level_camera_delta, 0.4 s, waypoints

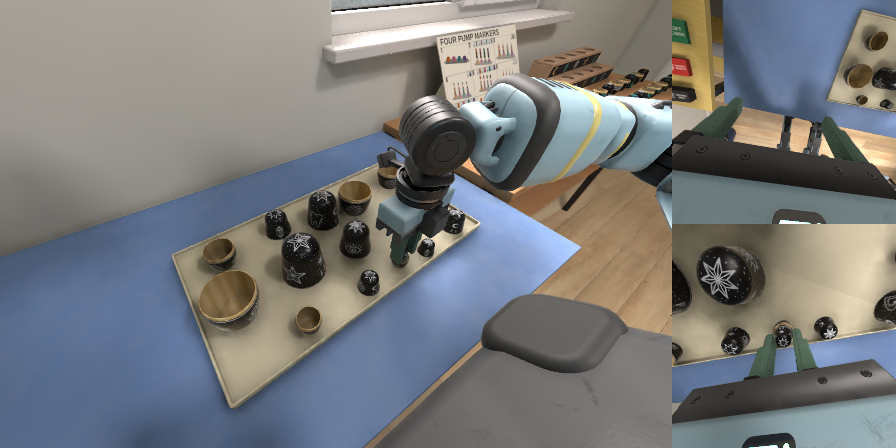R 116 352 287, 1 100 -1, 78 0 62, 24. L -327 71 9, 0 100 0, 83 0 56, 110. Base. Head -34 45. Camera 396, 0 71 71, 100 0 0

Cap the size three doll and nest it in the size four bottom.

R500505500500500500498 L500500500
